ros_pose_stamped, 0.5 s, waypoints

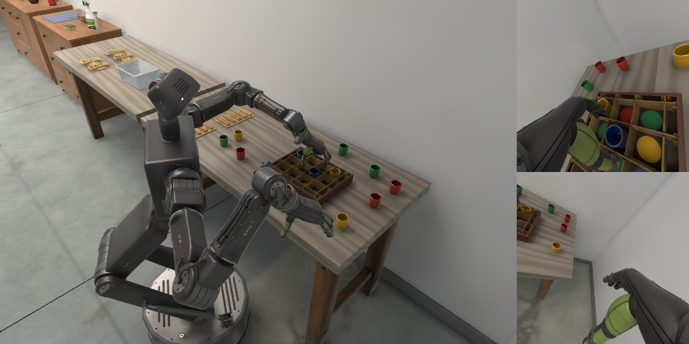R 349 -431 292, 0 0 -100, 100 0 0, 96, tips 15 -12 123, 21 106 124, 4 106 125, -13 107 122, -28 104 102. L 579 86 103, 0 0 -100, -97 25 0, 77, tips 15 -1 125, 24 -93 125, 6 -93 125, -10 -40 66, -21 -39 59. Base. Camera 88 -1054 1012, 17 77 -62, 98 -22 0
right_pose: {position: {x: 0.3494, y: -0.4311, z: 0.2918}, orientation: {x: -0.707, y: -0.707, z: 0.000, w: 0.001}}
right_gripper: {position: 0.0960}
right_thumb: {thumb_x: 0.0149, thumb_y: -0.0120, thumb_z: 0.1231}
right_index: {index_x: 0.0211, index_y: 0.1056, index_z: 0.1242}
right_middle: {middle_x: 0.0040, middle_y: 0.1063, middle_z: 0.1253}
right_ring: {ring_x: -0.0125, ring_y: 0.1067, ring_z: 0.1216}
right_little: {little_x: -0.0281, little_y: 0.1044, little_z: 0.1022}
left_pose: {position: {x: 0.5790, y: 0.0865, z: 0.1032}, orientation: {x: 0.611, y: -0.792, z: 0.000, w: 0.002}}
left_gripper: {position: 0.0772}
left_thumb: {thumb_x: 0.0154, thumb_y: -0.0010, thumb_z: 0.1245}
left_index: {index_x: 0.0237, index_y: -0.0933, index_z: 0.1252}
left_middle: {middle_x: 0.0065, middle_y: -0.0931, middle_z: 0.1254}
left_ring: {ring_x: -0.0100, ring_y: -0.0402, ring_z: 0.0662}
left_little: {little_x: -0.0210, little_y: -0.0394, little_z: 0.0595}
base: {forward: 0.0000, left: 0.0000, turn_left: 0.000}

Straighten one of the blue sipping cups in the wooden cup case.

right_pose: {position: {x: 0.3494, y: -0.4311, z: 0.2916}, orientation: {x: -0.707, y: -0.707, z: 0.000, w: 0.001}}
left_pose: {position: {x: 0.5794, y: 0.0869, z: 0.0808}, orientation: {x: 0.607, y: -0.794, z: 0.000, w: 0.002}}
left_gripper: {position: 0.0477}
left_thumb: {thumb_x: 0.0154, thumb_y: -0.0164, thumb_z: 0.1247}
left_index: {index_x: 0.0237, index_y: -0.0748, index_z: 0.1253}
left_middle: {middle_x: 0.0065, middle_y: -0.0754, middle_z: 0.1255}
left_ring: {ring_x: -0.0101, ring_y: -0.0402, ring_z: 0.0663}
left_little: {little_x: -0.0213, little_y: -0.0393, little_z: 0.0588}
